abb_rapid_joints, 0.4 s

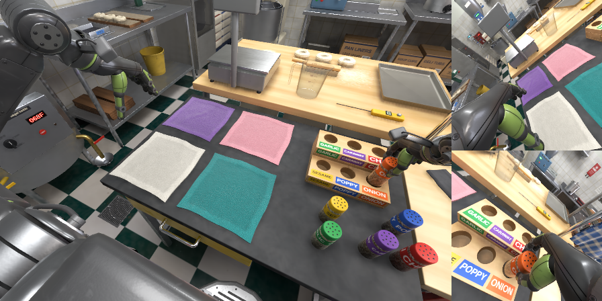R joints 76 48 -78 89 -125 63 -134, 607 -260 960, 0 0 -100, 100 -2 0, 37, tips 16 19 124, 24 71 125, 6 71 125, -10 43 56, -22 42 51. L joints -1 80 35 121 81 -91 25, 380 415 1128, 0 0 -100, -100 0 0, 96, tips 15 12 123, 21 -106 124, 4 -106 125, -13 -107 122, -28 -104 102. Torso joints 444. Base. Head 25 48. Camera 94 34 1411, 60 28 -74, 42 -91 0
T_ROB_R: MoveAbsJ [76.5,48.5,-78.4,88.6,-124.7,63.4,-134.1], vmax, fine, tool0;
T_ROB_R: g_MoveTo 36.9;
T_ROB_R: Set_thumb [15.7,19.3,124.2];
T_ROB_R: Set_index [23.8,71.5,125.1];
T_ROB_R: Set_middle [6.4,71.0,125.0];
T_ROB_R: Set_ring [-10.1,43.0,55.7];
T_ROB_R: Set_little [-22.0,42.2,50.8];
T_ROB_L: MoveAbsJ [-1.3,79.9,35.2,120.7,81.4,-91.0,24.6], vmax, fine, tool0;
T_ROB_L: g_MoveTo 96.0;
T_ROB_L: Set_thumb [15.0,12.0,123.1];
T_ROB_L: Set_index [21.1,-105.6,124.2];
T_ROB_L: Set_middle [4.0,-106.2,125.3];
T_ROB_L: Set_ring [-12.6,-106.9,121.5];
T_ROB_L: Set_little [-28.2,-104.4,102.2];
Set_torso [443.7];
Set_base [0.0,0.0,0.0];
Set_head [25.0,48.0];

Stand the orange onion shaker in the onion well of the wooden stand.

T_ROB_R: MoveAbsJ [75.4,48.4,-78.7,88.4,-125.6,62.3,-133.6], vmax, fine, tool0;
T_ROB_R: g_MoveTo 22.2;
T_ROB_R: Set_thumb [16.7,37.2,120.3];
T_ROB_R: Set_index [22.7,62.5,123.2];
T_ROB_R: Set_middle [6.2,62.1,122.1];
T_ROB_R: Set_ring [-10.2,43.3,55.6];
T_ROB_R: Set_little [-21.6,42.2,50.7];
